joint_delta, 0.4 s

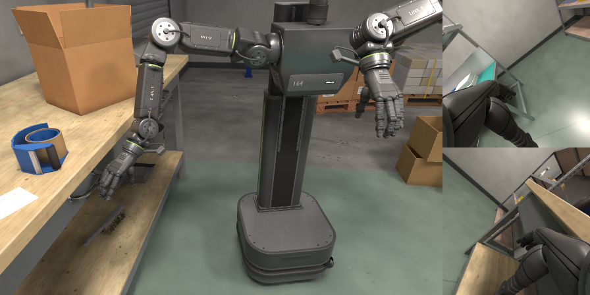R joints -20 107 -43 92 -21 -24 148, 362 -666 757, 13 -21 -97, 81 -54 22, 81, tips 13 -10 103, 18 89 104, 3 90 105, -10 90 102, -21 86 87. L joints 125 10 -112 95 85 -68 87, 531 -44 1024, 0 0 -100, -100 0 0, 81, tips 13 10 103, 18 -89 104, 3 -90 105, -11 -90 102, -24 -88 86. Torso joints 638. Camera 1093 -443 1304, -86 10 -49, 11 99 0

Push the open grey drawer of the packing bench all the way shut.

R451532556599589415440500t500500500i500500500r500500500l497503498 L500502500501500500499500
